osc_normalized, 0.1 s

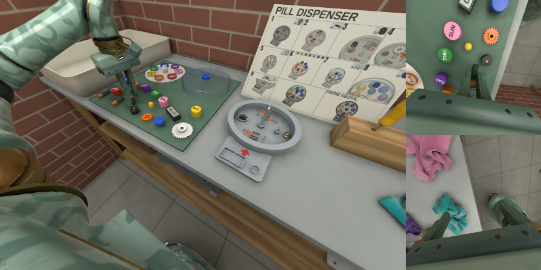R 360 -523 219, 0 0 -100, -100 -1 0, 110. L 461 471 73, 0 0 -100, -100 10 0, 13. Base. Head 32 50. Camera 238 41 330, 54 34 -77, 53 -85 0

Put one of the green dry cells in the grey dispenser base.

[0.000, 0.000, 0.000, 0.000, 0.000, 0.000, -1.00, 0.069, -0.152, 0.006, 0.000, 0.000, 0.000, 0.82, 0.000, 0.000, 0.000, 0.000, 0.000]
